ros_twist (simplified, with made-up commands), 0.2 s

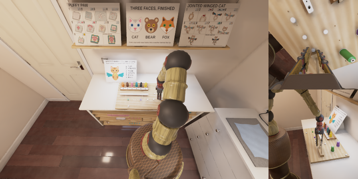R 373 -381 941, -15 -9 -98, 56 -83 0, 28. Base. Camera 41 149 1812, 52 -30 -80, -50 -87 0

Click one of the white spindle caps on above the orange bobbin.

twist: {linear: {x: 0.001, y: -0.001, z: -0.064}, angular: {x: 0.00, y: 0.00, z: 0.00}}
gripper: {position: 0.028}
cmd_vel: {linear: {x: 0.000, y: 0.000}, angular: {z: 0.00}}
